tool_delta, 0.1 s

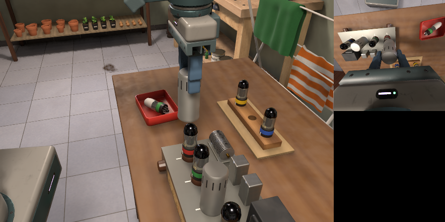R 35 249 444, 1 100 1, -24 0 97, 42. Base. Camera 1345, -1 58 81, 100 2 0

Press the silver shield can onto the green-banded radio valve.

R500448492500500500490 B500500500
